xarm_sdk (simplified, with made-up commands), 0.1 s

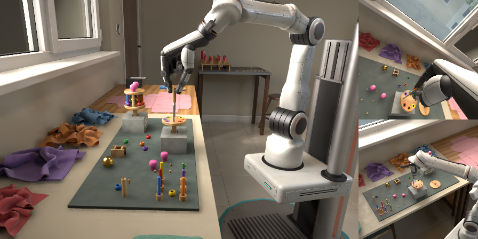R 547 57 237, 7 -4 -100, 82 -57 8, 0, tips 22 54 176, 23 81 179, 9 64 89, -14 61 79, -31 59 72. Base. Camera 745 937 410, -23 -93 -30, -97 23 1
arm.set_servo_cartesian([546.8, 57.3, 237.1, 175.6, -0.3, 55.4])
arm.set_gripper_position(0)
arm.move_thumb(21.7, 54.0, 176.2)
arm.move_index(22.5, 81.1, 178.6)
arm.move_middle(9.4, 64.3, 88.8)
arm.move_ring(-14.4, 60.8, 79.1)
arm.move_little(-31.2, 59.3, 71.9)
base.move(0.0, 0.0, 0.0)

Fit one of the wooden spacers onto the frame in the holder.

arm.set_servo_cartesian([546.5, 57.3, 229.9, 175.2, -0.3, 55.6])
arm.move_thumb(23.0, 64.2, 173.5)
arm.move_index(24.1, 70.1, 175.2)
arm.move_middle(9.3, 64.2, 88.6)
arm.move_ring(-14.7, 61.2, 78.5)
arm.move_little(-30.6, 59.3, 71.9)
base.move(0.3, 0.0, 0.0)
